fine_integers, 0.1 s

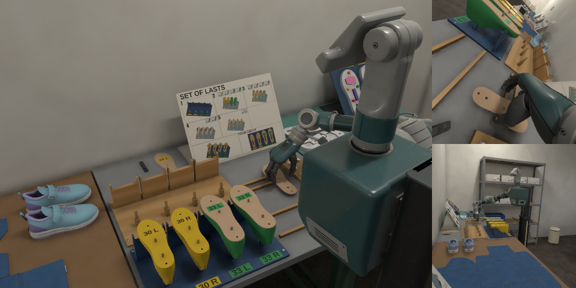R 495 -223 33, 0 1 -100, 15 99 1, 60, tips 15 9 125, 24 84 125, 7 84 125, -10 40 66, -22 39 60. Base. Camera -307 582 880, 71 -46 -53, -56 -83 -3
49474,-22250,3293,2405,31306,132,6014,1509,916,12456,2361,8424,12542,666,8438,12517,-985,4014,6606,-2153,3920,5964,0,0,0

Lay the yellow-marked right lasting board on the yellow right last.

49506,-22274,1622,2401,31311,117,6012,1514,900,12454,2358,8445,12542,665,8376,12517,-993,4094,6605,-2138,3926,5965,1,0,0
